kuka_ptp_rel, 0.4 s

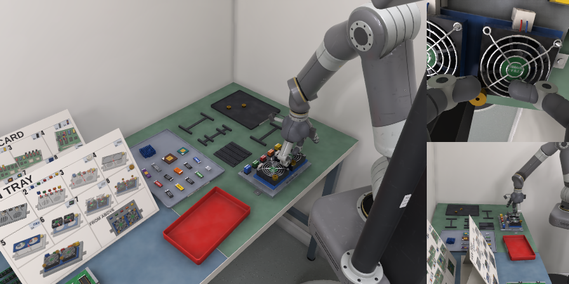R joints -58 16 -49 134 9 44 37, 424 83 71, 0 0 -100, 58 -82 0, 28, tips 0 -30 160, 30 124 157, 0 21 160, -30 125 157. Torso joints 736. Base. Camera -385 576 885, 75 -19 -63, -27 -96 -3

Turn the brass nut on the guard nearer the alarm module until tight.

PTP_REL {A1 -6.36, A2 -2.49, A3 -0.57, A4 2.61, A5 -2.13, A6 -1.46, A7 7.73}
GRIP(20.1)
SET_thumb({thumb_x 0.0, thumb_y 0.0, thumb_z 0.3})
SET_base({forward 0.4, left 0.0, turn_left -0.06})
